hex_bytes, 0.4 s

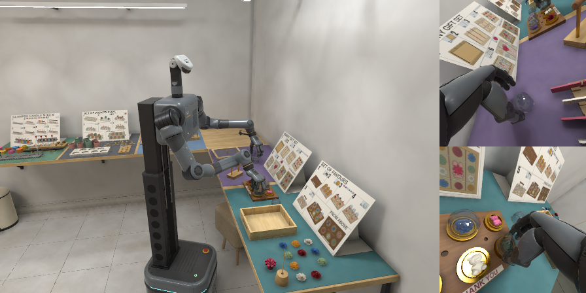R 216 821 1443, -1 100 -1, 73 0 -69, 44, tips 17 16 124, 26 77 125, 6 76 124, -14 43 57. L 265 797 1962, -1 100 0, -60 -1 80, 64, tips 16 -7 124, 27 -87 125, 6 -87 125, -13 -40 66. Base. Camera 871, 0 35 94, 100 1 0

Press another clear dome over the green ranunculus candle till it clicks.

7FA800880800800800B4F80080080080080080080080080080080080080080080080080080054F800800800800800800800800800800800800800800800
